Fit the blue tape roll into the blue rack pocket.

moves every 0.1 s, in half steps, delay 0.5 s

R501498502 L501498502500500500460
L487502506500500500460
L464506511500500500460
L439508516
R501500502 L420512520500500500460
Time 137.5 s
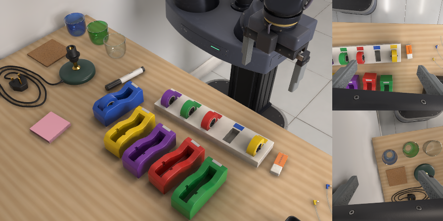C547 R423612524500600500567500426110e487554570 L553633398500600500567500426110e598554458

L411514524498498501460
L405514525498498501470
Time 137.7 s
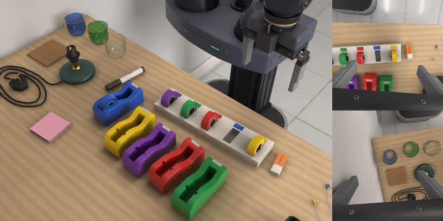C547 R424612524500600500567500426110e487554570 L552633398500600500568500426110e598554458

L405514525
L405516525
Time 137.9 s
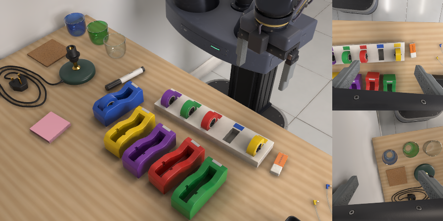C547 R423612524500600500567500426110e486554570 L545635399500600500567500426087e595554455

L406518524
L405518525501498502500
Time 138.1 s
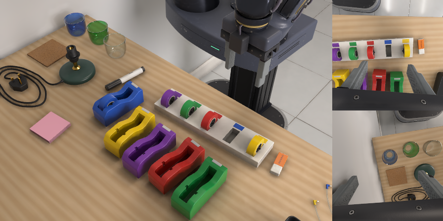C547 R423612524500600500567500426110e487554570 L535636402500600500568500427070e591555452

L406518524
L406518524
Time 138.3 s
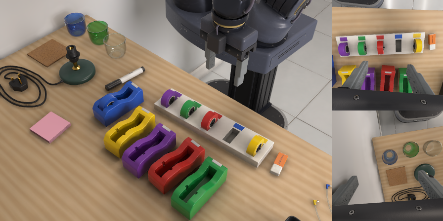C547 R423612524500600500567500426110e487554570 L525638404501600500568499427064e586556448

L406520524
L406522524
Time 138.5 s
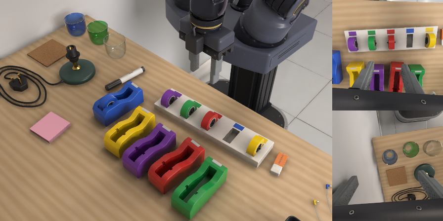C547 R423612524500600500567500426110e487554570 L514640407501600500568499427042e579558444

L411524524498498501500
L411526524
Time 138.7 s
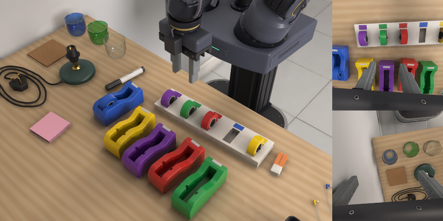C547 R423612524500600500567500426110e487554570 L504642409500600500569500428042e571560442

L412530523
L416532521
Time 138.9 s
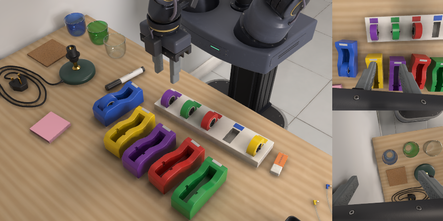C547 R423612524500600500567500426110e487554570 L493644412500600500569500428042e563563440

L431534518
L448534515
